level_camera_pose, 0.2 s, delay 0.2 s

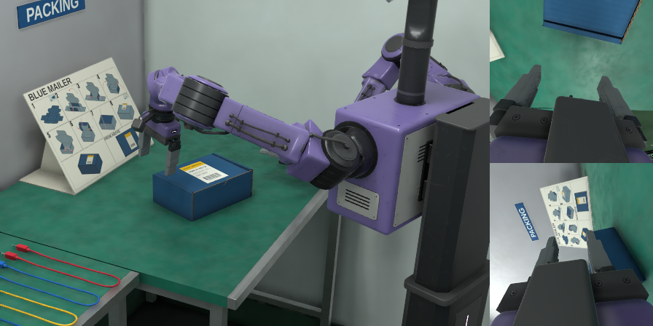R 89 803 1986, -89 7 45, 5 100 -5, 47. L -190 763 1735, -12 98 13, 70 17 -69, 94. Base. Camera 929, 2 40 92, 100 -4 0
R522701746411507545505600495047 L452691684488598513570517431094 B500500500

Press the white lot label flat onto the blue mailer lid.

R522701747 L451690683488598513571517431094
